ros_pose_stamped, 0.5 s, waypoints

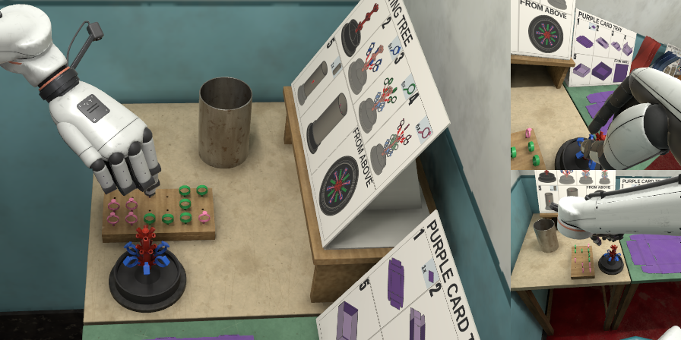R 576 -26 180, 21 -16 -97, 23 -95 20, 2, tips 21 49 177, 22 84 178, 9 62 106, -14 57 93, -31 56 84. Base. Camera 134 -906 1157, 44 57 -69, 83 -56 6
pose: {position: {x: 0.5759, y: -0.0259, z: 0.1799}, orientation: {x: 0.984, y: 0.124, z: 0.093, w: 0.092}}
gripper: {position: 0.0021}
thumb: {thumb_x: 0.0215, thumb_y: 0.0493, thumb_z: 0.1765}
index: {index_x: 0.0223, index_y: 0.0837, index_z: 0.1784}
middle: {middle_x: 0.0091, middle_y: 0.0617, middle_z: 0.1057}
ring: {ring_x: -0.0136, ring_y: 0.0570, ring_z: 0.0932}
little: {little_x: -0.0305, little_y: 0.0556, little_z: 0.0843}
base: {forward: 0.0000, left: 0.0000, turn_left: 0.000}

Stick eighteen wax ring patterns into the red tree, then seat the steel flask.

pose: {position: {x: 0.5910, y: -0.0249, z: 0.1874}, orientation: {x: 0.944, y: 0.310, z: 0.072, w: 0.086}}
gripper: {position: 0.0017}
thumb: {thumb_x: 0.0217, thumb_y: 0.0497, thumb_z: 0.1769}
index: {index_x: 0.0223, index_y: 0.0841, index_z: 0.1787}
middle: {middle_x: 0.0090, middle_y: 0.0618, middle_z: 0.1060}
ring: {ring_x: -0.0138, ring_y: 0.0570, ring_z: 0.0943}
little: {little_x: -0.0300, little_y: 0.0560, little_z: 0.0845}
base: {forward: 0.0003, left: 0.0003, turn_left: 0.000}
